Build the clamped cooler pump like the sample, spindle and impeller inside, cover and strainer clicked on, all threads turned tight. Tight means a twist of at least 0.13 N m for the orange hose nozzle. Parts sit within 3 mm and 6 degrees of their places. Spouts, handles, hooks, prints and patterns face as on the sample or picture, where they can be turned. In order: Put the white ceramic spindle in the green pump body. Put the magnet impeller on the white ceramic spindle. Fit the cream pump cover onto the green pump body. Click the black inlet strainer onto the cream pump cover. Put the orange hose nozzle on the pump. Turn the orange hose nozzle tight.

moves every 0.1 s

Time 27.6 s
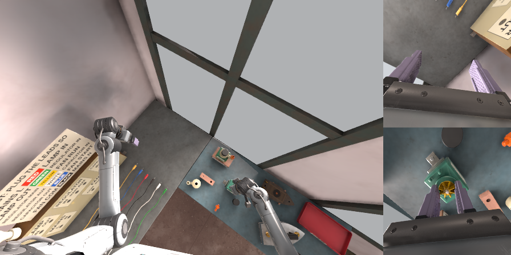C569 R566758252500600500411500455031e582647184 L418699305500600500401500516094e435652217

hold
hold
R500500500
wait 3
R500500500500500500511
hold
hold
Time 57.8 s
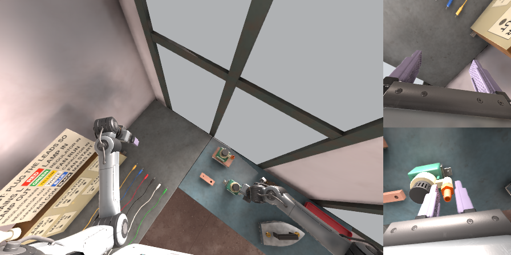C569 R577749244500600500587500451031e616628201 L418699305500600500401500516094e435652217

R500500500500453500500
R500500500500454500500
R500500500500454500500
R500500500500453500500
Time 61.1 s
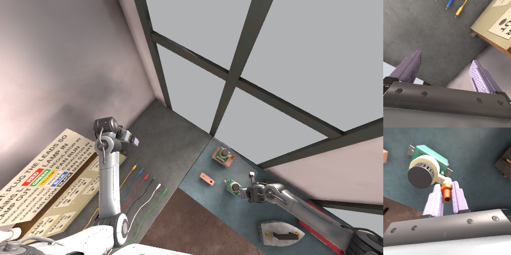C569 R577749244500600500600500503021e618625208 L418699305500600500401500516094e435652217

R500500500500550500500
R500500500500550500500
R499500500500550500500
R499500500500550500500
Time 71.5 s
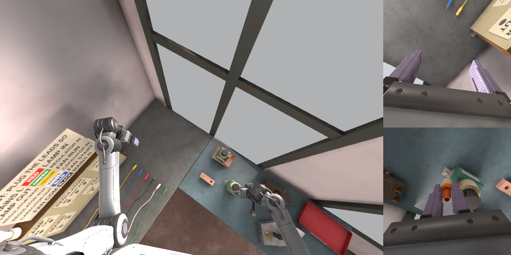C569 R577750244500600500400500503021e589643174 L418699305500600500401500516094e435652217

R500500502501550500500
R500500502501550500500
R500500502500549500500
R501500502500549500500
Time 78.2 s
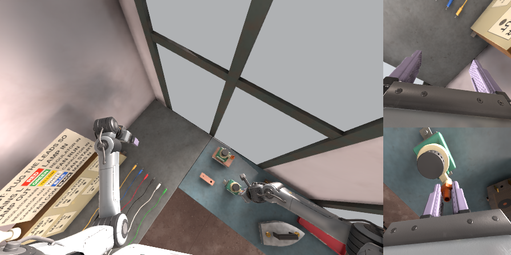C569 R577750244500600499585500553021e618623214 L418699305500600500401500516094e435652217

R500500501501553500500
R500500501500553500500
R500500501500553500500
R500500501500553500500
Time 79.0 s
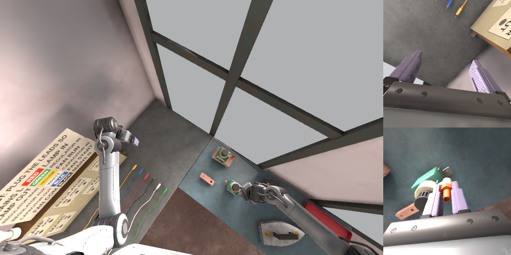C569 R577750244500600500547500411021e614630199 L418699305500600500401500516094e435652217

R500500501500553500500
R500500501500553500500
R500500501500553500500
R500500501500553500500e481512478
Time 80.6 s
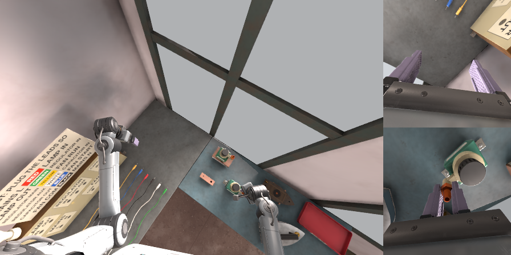C569 R577750244500600500467500595021e566647169 L418699305500600500401500516094e435652217

R500500501500543500500
R500500501500533500500e479502503
R500500501500521500500
R500500501500512500500
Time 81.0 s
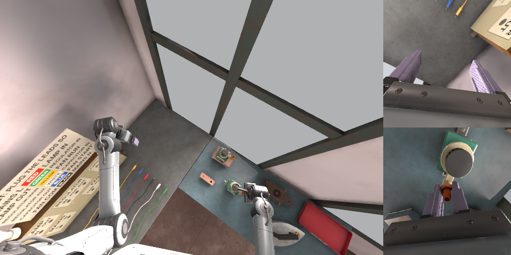C569 R577750244500600500510500600021e555648170 L418699305500600500401500516094e435652217

R500500501500508500500
R500500501500508500500
hold
R500500501
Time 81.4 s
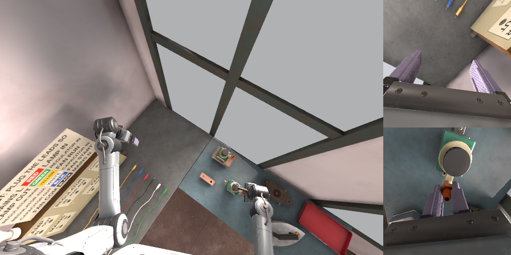C569 R577750244500600499515501599021e554648171 L418699305500600500401500516094e435652217

hold
hold
R500500501501503500511
hold
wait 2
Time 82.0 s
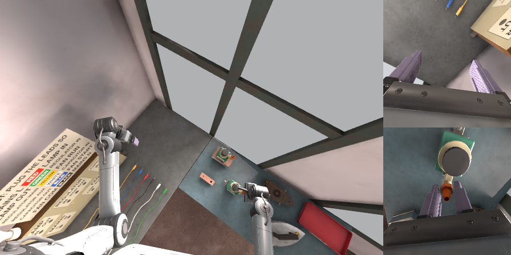C569 R577750245500600500516500599032e554648171 L418699305500600500401500516094e435652217

hold
hold
R500494499
R500484500
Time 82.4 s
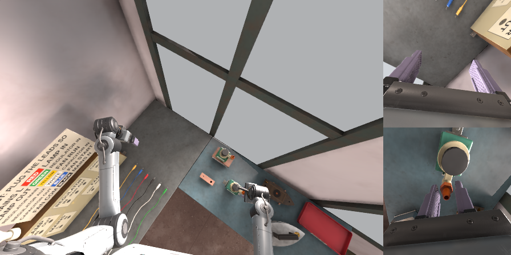C569 R577748245500600500518500598032e553648170 L418699305500600500401500516094e435652217

R500472500500500500538
R500462500
R500462500
R500469499499500500500
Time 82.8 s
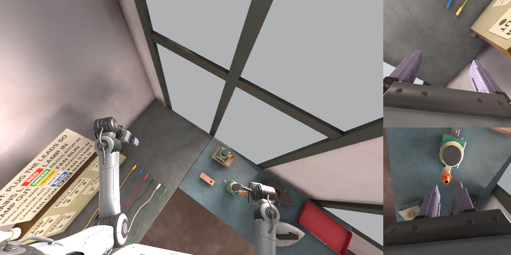C569 R577732245500600500518500598033e549646165 L418699305500600500401500516094e435652217

R500480499
R500491500
hold
hold
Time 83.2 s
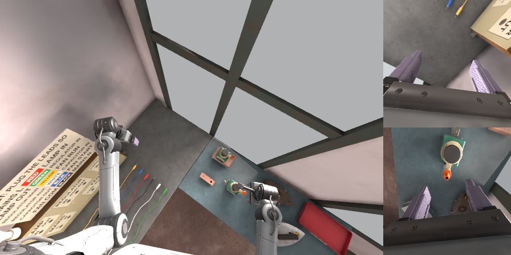C569 R577729244500600500518500598070e548645164 L418699305500600500401500516094e435652217

hold
hold
hold
hold
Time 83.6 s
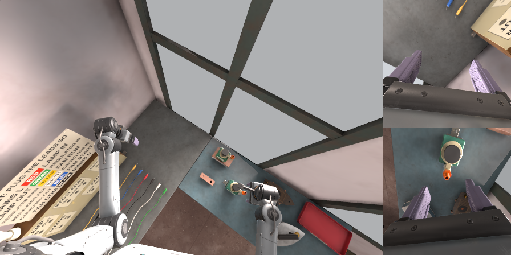C569 R577729244500600500518500598070e548645164 L418699305500600500401500516094e435652217

hold
hold
hold
hold
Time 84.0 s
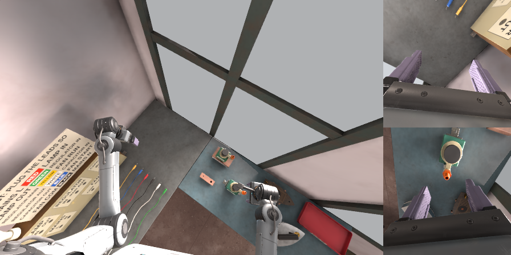C569 R577729244500600500518500598070e548645164 L418699305500600500401500516094e435652217

done
